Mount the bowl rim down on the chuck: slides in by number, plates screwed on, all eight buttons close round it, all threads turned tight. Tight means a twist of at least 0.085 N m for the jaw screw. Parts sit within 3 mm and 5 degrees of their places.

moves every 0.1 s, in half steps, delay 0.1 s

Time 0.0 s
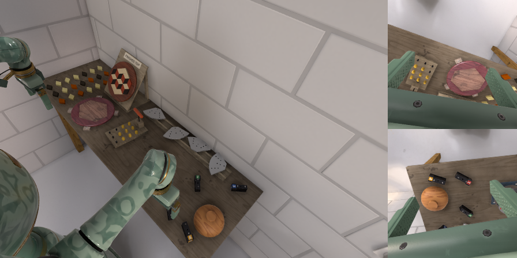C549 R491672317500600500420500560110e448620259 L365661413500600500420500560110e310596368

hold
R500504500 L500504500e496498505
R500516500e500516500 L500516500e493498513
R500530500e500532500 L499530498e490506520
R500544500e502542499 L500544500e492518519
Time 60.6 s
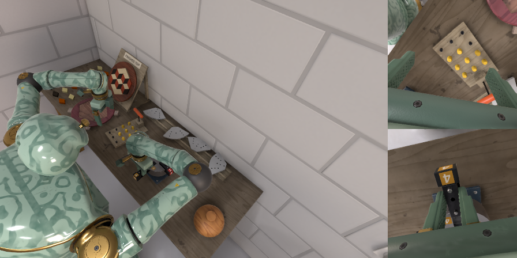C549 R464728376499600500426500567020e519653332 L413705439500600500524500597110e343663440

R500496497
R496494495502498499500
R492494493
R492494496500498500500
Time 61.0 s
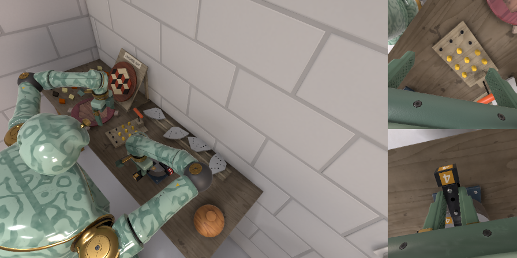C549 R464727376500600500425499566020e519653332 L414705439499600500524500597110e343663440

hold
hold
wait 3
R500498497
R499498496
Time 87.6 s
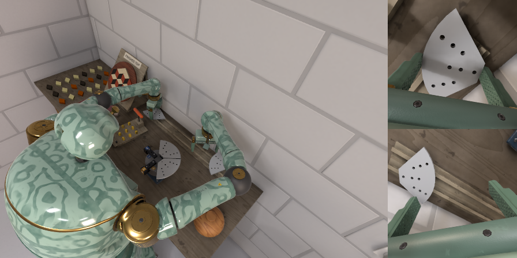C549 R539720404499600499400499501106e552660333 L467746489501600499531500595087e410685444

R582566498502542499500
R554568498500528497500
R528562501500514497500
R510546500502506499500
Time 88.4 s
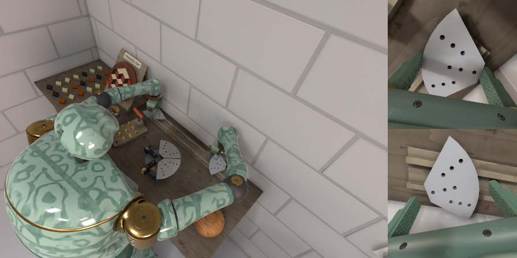C549 R558741404500600500406500534106e553672333 L467746489501600499532500595087e410685444

R499500498
L500496500
L500482500
L500462500
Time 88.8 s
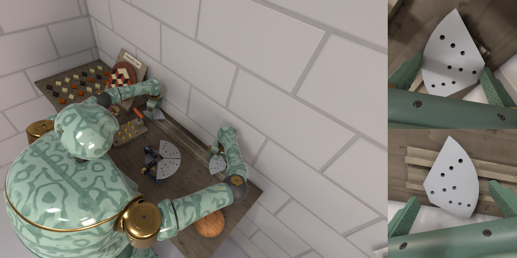C549 R558741404500600500406500534106e553672333 L467746489501600499531501595087e410685444

L499436496
L500416490
L499402478500502500500
L500396464500504500500
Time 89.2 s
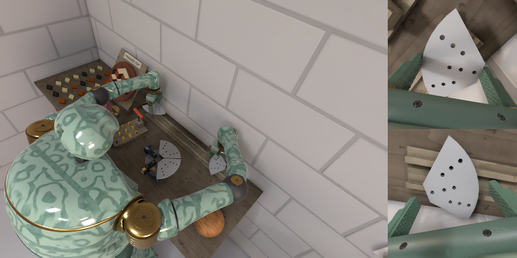C549 R558741404500600500406500534106e553672333 L467731488501600499532500595087e408680446

L502402443500508500500
L503416422498510501500
L502438405498512501500
L503460392498512501500
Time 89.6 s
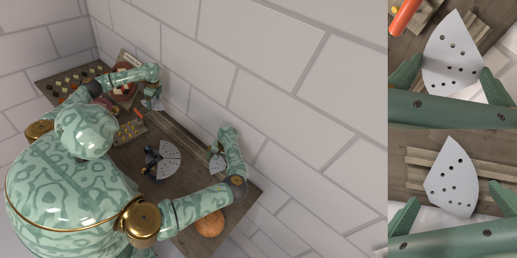C549 R558741404500600500406500534106e553672333 L467712475501600500537499593087e401671448

L502482385498514501500
L502496382498514501500
L502502382496514501500
L504506381496514501500
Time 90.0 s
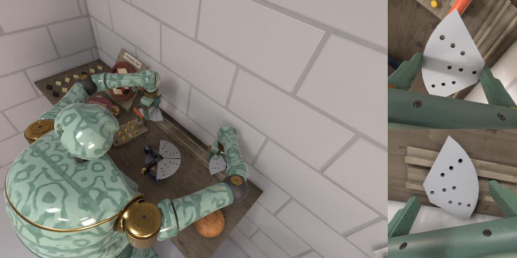C549 R558741404500600500406500534106e553672333 L468709450501600501546499589087e396667449

L504506381498514501500
L502506382500514500500
L502506382498516501500
L503508379498516501500
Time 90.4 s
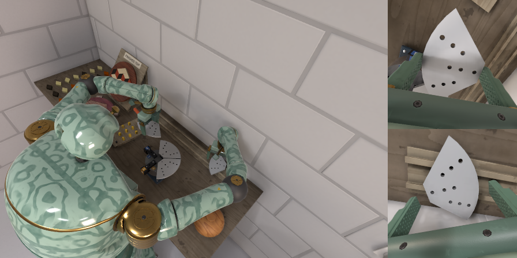C549 R558741404500600500406500534106e553672333 L469711426501600500556499583087e400666449

L504510381497514500500
L502512382497514500500
L502514385500514500500
L501516390500514500500e571508471
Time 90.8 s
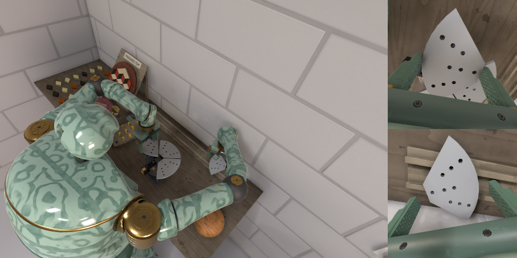C549 R558741404500600500406500534106e553672333 L470713401500600500564500577087e411664446

L502520410498512501500
L502526433497508500500
L499524460
L500520480500502500500
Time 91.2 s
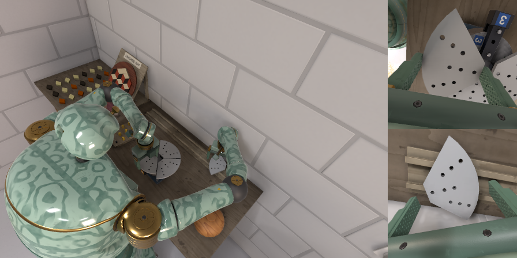C549 R558741404500600500406500534106e553672333 L470718383500600499570500572087e424666440

L500510493
hold
hold
L497504500
L498510501
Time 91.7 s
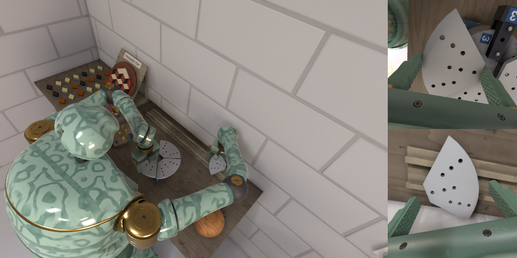C549 R558741404500600500406500534106e553672333 L470720382500600500570500571087e426668439

L500510500
L500508500
L499504498499500498500
hold
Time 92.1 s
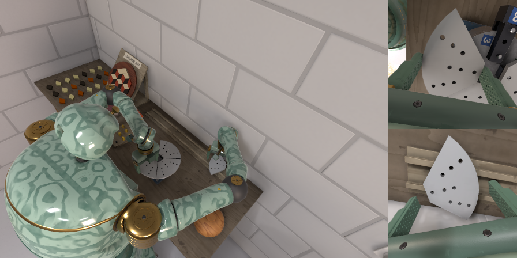C549 R558741404500600500406500534106e553672333 L470723382500600500570500571087e426670439

hold
L500502500
L500504500
L499502498
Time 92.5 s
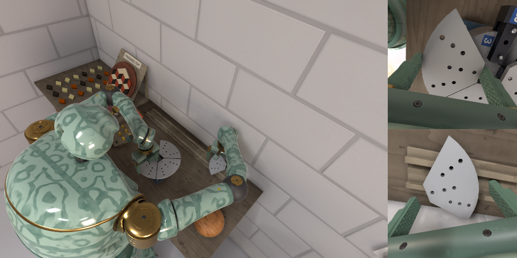C549 R558741404500600500406500534106e553672333 L470723382500600499570500571087e425671439

hold
hold
R499514498 L499500498500500500512
R499528498 L499498498
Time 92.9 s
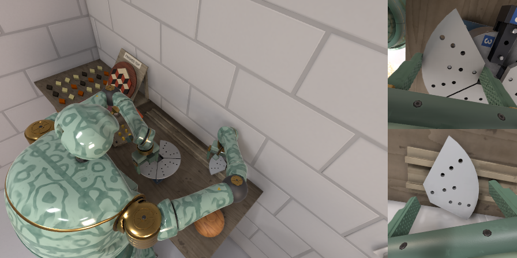C549 R558741404500600500406500534106e553672333 L470724382500600499570500571092e425671439

R499528498 L500482500
R499520498500500500460 L495466504500496500500
R498512497500500500460 L474460522500480500500
R499502498500500500460 L453464544500460500460e440462531
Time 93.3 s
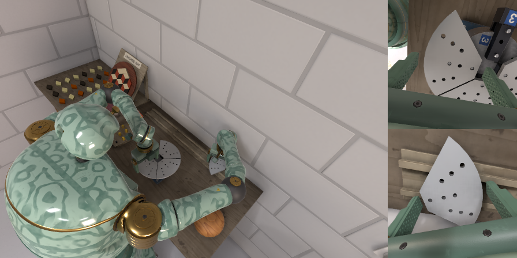C549 R558747403500600500406500534087e552675333 L469719383501600499568500574099e425668439

R500500500500500500490 L436478564500444500460e411472538
R500500500500500500490 L425494576501434502460e389482540
R500500500500500500490 L419504578500430503460
L417510579498430501500
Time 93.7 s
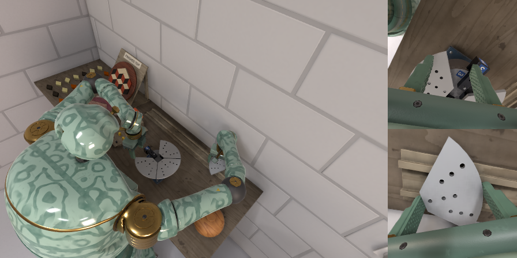C549 R558747403500600500406500534087e552675333 L455716397501600500531500595042e407662447

L418514581500430500500
L418520581501430502500
L419528578501430502500
L422536575501434502500
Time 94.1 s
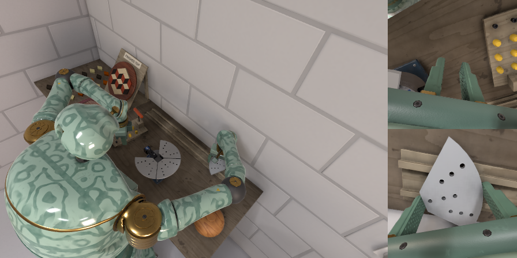C549 R558747404500600500406500534087e552675333 L438719414501600499479501598024e377661450

R499500498 L427550569501440502500
L438560558500448503500
L456564541501464502500
L476558524501480502500
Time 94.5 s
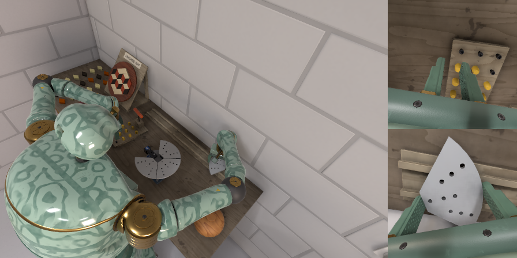C549 R558747403500600500406500534087e552675333 L423731428501600499441501581024e354667444

L489544509
L496528501
L499514498502500499500
hold
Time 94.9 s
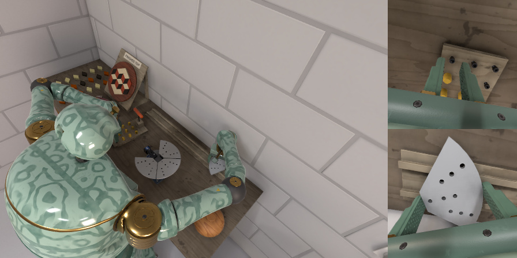C549 R558747403500600500406500534087e552675333 L421739430500600499437501577024e351671442

hold
hold
R500482500
R497462500
R489438499500502500500
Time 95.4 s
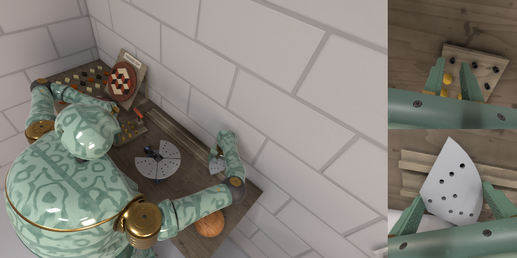C549 R558746403500600500406500534087e552675333 L421739430501600500437501577024e351672442

R476422498
R453414501500506500500
R430418501500510500500
R410432501498512501500
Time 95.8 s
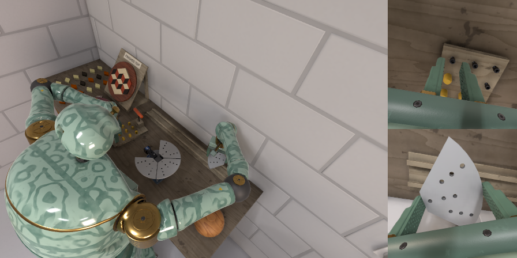C549 R553731404500600500407500537087e554666331 L421739430501600500437500577024e351672442

R397446501498514501500
R390462501498514501500
R386470499500514500500
R384478501501516502500
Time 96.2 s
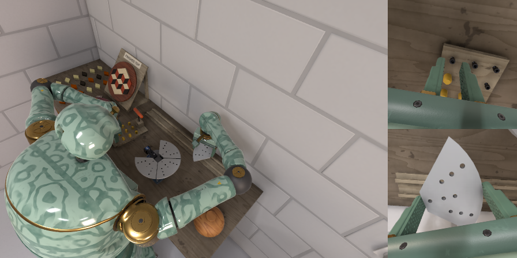C549 R532719404500600500411500546087e552657335 L421739430501600500437501577024e351672442

R384482501500516503500
R383484502498516501500
R383484502500516500500
R384486501501514502500
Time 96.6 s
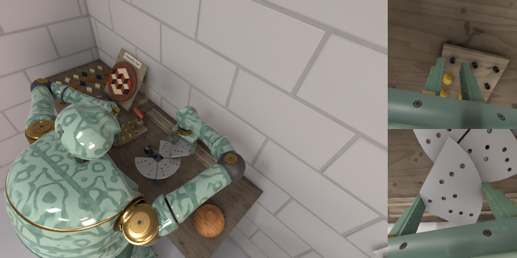C549 R507715404500600500417500556087e545650343 L421739430501600500437500577024e351672442

R386490499501514502500
R389500500500514500500
R396510502500514500500
R418522502500512503500
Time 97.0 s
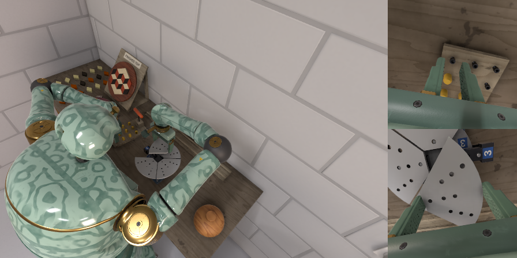C549 R483714404501600500424501565087e533643354 L421739430501600500437500577024e351672442

R447532500501508502500
R474532500
R492524499
R497512500
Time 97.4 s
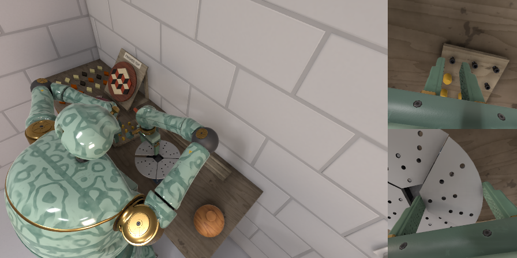C549 R470720404500600500428500569087e525645361 L421739430501600500437500577024e351672442

hold
hold
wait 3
R502498499
hold
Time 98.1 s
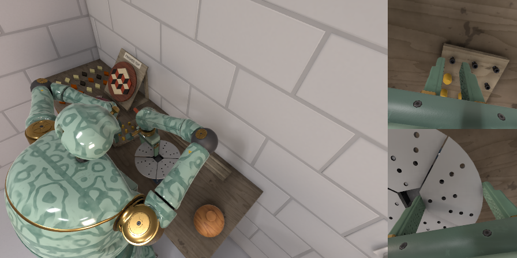C549 R470722405500600500428500569087e525646362 L421739430501600500437501577024e351672442

hold
R500498500
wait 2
R499502498
R499508498
R499510498
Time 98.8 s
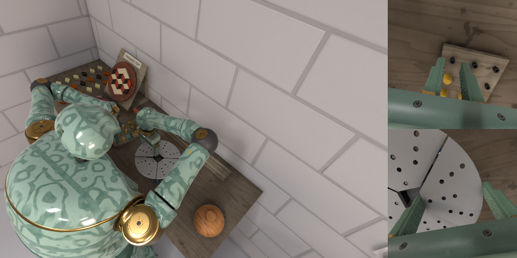C549 R470722405500600500428500569087e525646362 L421739430501600500437501577024e351672442

R500508500
R500504500
hold
hold
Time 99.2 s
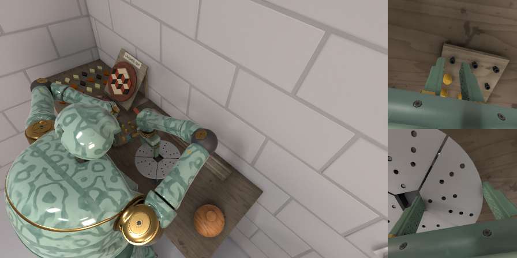C549 R470724405500600500428500569087e525648362 L421739430501600500437501577024e351672442

R502502499
R502504499
R500504500
hold
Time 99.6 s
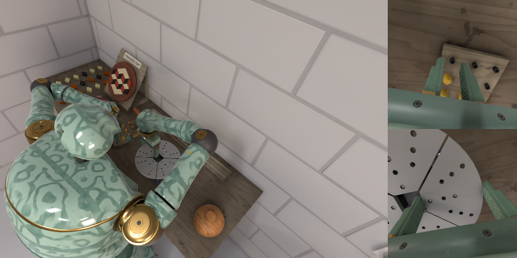C549 R470725405500600500428500569087e525648362 L421739430501600500437501577024e351672442

R500500500
R500500500501500502500
hold
hold
R500500500500500500512 L501512502
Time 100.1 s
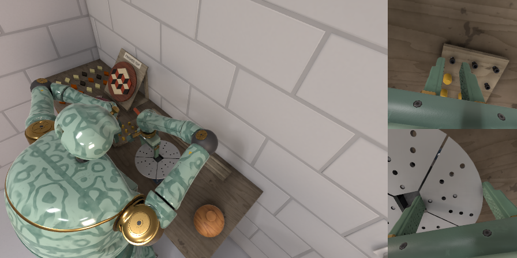C549 R470725405500600500428500569087e525648362 L421739430501600500437501577024e351672442

R500496500 L501524502
R502482499 L501526502
R506464495 L500520500
R525452480
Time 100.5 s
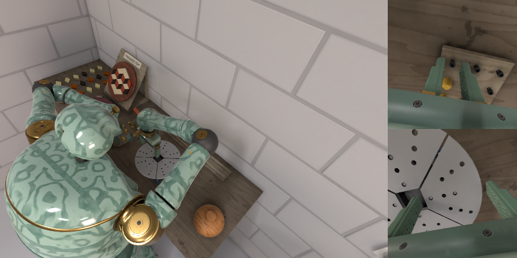C549 R470722405500600500428500569099e525647362 L422744430501600500436501577024e352673442

R549446462 L500502500500500500476
R573452447
R587462436
R593472431
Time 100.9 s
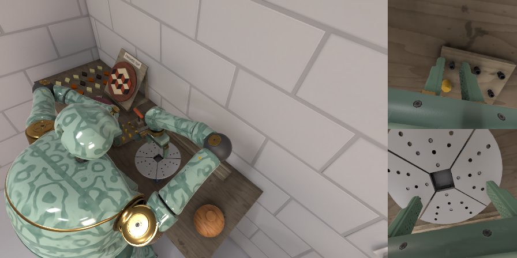C549 R482712396499600501428499569099e534640352 L422745430501600500436501577024e352674442

R595476430
R596480431
R596482431
R597484430e545516387
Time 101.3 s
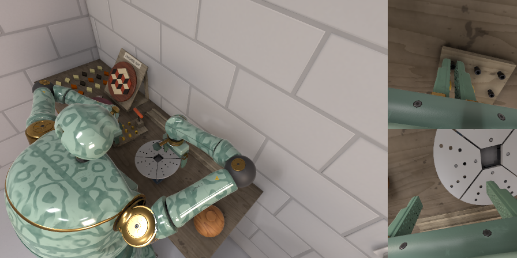C549 R503707382499600501428499569099e548638330 L422745430501600500436501577008e352674442

R598484427e535524388
R596484428
R597486430
R596490431
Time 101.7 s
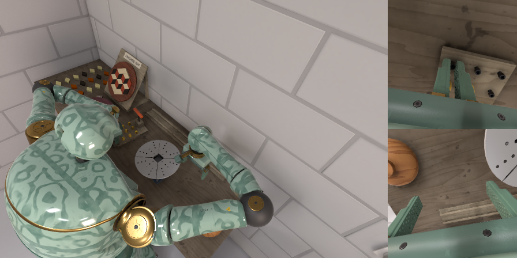C549 R524703367499600501428499569099e557643305 L422745430501600500436501577008e352674442

R592494432
R576502444
R560510456
R538516474
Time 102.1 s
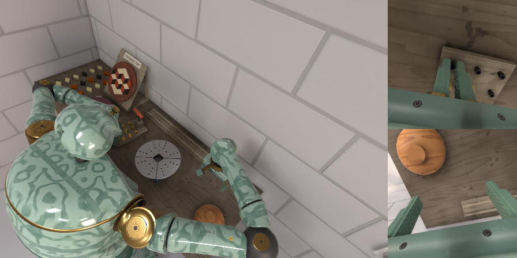C549 R542703354499600501428499569099e557650284 L422745430501600500436501577008e352674442

R519518488
R506512495
R500504497499500498500
hold
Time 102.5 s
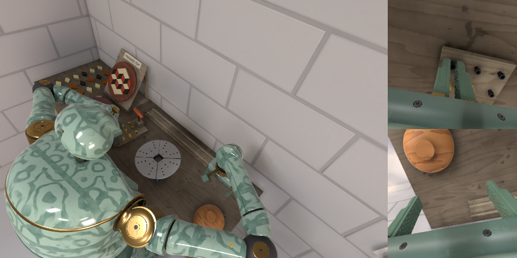C549 R546706352500600500428500569099e557653280 L422745430501600500436501577008e352674442

hold
R500498500 L499480498
L503460498
L517440489500494500500
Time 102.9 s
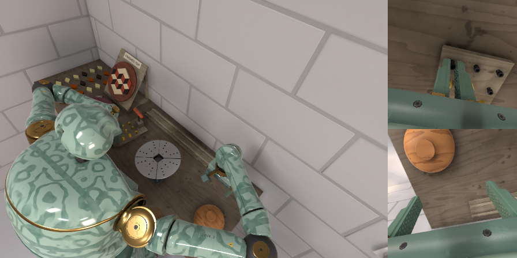C549 R546706352500600500428500569099e557653280 L422742430501600500437501577008e352673442

L537428479500486500500
L560426466501476502500
L578430457500470503500
L589436452498468501500
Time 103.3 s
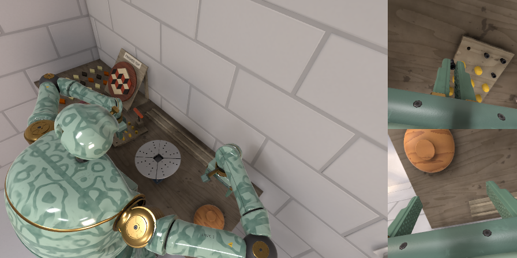C549 R546706352500600500428500569099e557653280 L431727425500600501427500568008e360667446

L591442448499466498500
L593446446499464498500
L595450447499464498500
L597458446500464497500
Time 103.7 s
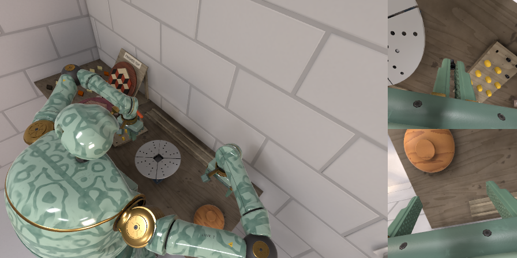C549 R546706352500600500428500569099e557653280 L451715414499600500412500547008e386655449

L594470448500466497500
L577494456499470498500
L558516468499478498500
L531526484500488497500
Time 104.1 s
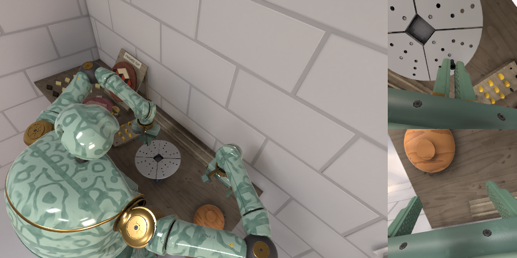C549 R546706352500600500428500569099e557653280 L470711403499600500403499526008e409645444

L511524494
L500516500
L498506501
hold
